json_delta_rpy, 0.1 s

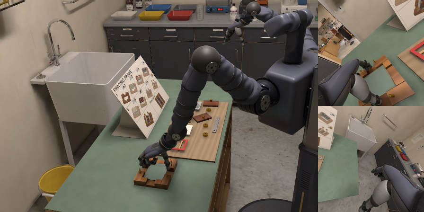R 538 -246 293, 0 0 -100, 100 0 0, 96, tips 15 -12 123, 21 106 124, 4 106 125, -13 107 122, -28 104 102. L 294 566 45, 0 1 -100, -84 -54 -1, 89, tips 15 5 124, 24 -99 125, 7 -99 125, -10 -40 63, -22 -39 56. Base. Camera -607 1228 966, 68 -54 -50, -65 -75 -8

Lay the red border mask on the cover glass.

{"left": {"position": {"x": -1.2, "y": -2.1, "z": 12.5}, "ring": {"ring_x": 0.1, "ring_y": 0.8, "ring_z": 1.2}}}
